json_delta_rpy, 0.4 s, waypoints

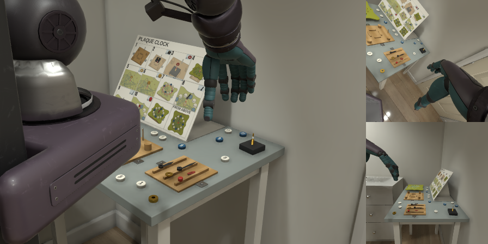R 319 -159 277, 0 0 -100, 100 0 0, 96, tips 15 -12 123, 21 106 124, 4 106 125, -13 107 122, -28 104 102. Base. Camera -325 -362 507, 86 36 -37, 40 -92 2

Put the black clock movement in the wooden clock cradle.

{"arm": {"position": {"x": 0.7, "y": 0.6, "z": -0.6}, "rotation": {"roll": -0.1, "pitch": 0.0, "yaw": 0.0}}, "base": {"forward": 33.5, "left": 109.5, "turn_left": -6.7}}
